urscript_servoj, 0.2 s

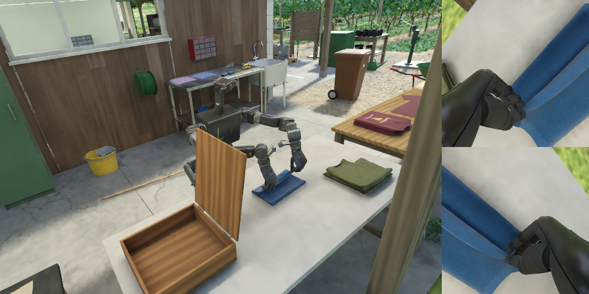R joints 103 22 -89 66 83 -81 36, 627 -116 85, -35 -5 -94, 93 12 -35, 0, tips 16 39 125, 24 51 126, 4 50 126, -12 47 122, -28 49 109. L joints 94 21 -72 68 71 -89 34, 619 110 84, -35 5 -94, -92 16 35, 0, tips 16 -35 125, 22 -50 125, 5 -48 125, -13 -47 122, -28 -49 109. Torso joints 187. Base. Camera 1470 -966 982, -73 49 -47, 59 80 -9
servoj([1.8056, 0.3861, -1.5545, 1.1443, 1.4492, -1.4096, 0.6359]) # right
rq_move(255) # right
set_thumb([0.016, 0.039, 0.125]) # right
set_index([0.024, 0.051, 0.126]) # right
set_middle([0.004, 0.050, 0.126]) # right
set_ring([-0.012, 0.047, 0.122]) # right
set_little([-0.028, 0.049, 0.109]) # right
servoj([1.6468, 0.3747, -1.2605, 1.1881, 1.2353, -1.5589, 0.5929]) # left
rq_move(255) # left
set_thumb([0.016, -0.035, 0.125]) # left
set_index([0.022, -0.050, 0.125]) # left
set_middle([0.005, -0.048, 0.125]) # left
set_ring([-0.013, -0.047, 0.122]) # left
set_little([-0.028, -0.049, 0.109]) # left
set_torso([0.187])
set_base([0.000, 0.000, 0.0000])

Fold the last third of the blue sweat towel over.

servoj([1.7775, 0.3322, -1.5568, 1.0234, 1.4536, -1.4029, 0.5768]) # right
set_thumb([0.019, 0.071, 0.110]) # right
set_index([0.019, 0.034, 0.118]) # right
set_middle([0.005, 0.042, 0.121]) # right
servoj([1.6376, 0.3225, -1.2715, 1.0663, 1.2328, -1.5428, 0.5284]) # left
set_thumb([0.019, -0.068, 0.110]) # left
set_index([0.019, -0.031, 0.116]) # left
set_middle([0.005, -0.041, 0.121]) # left
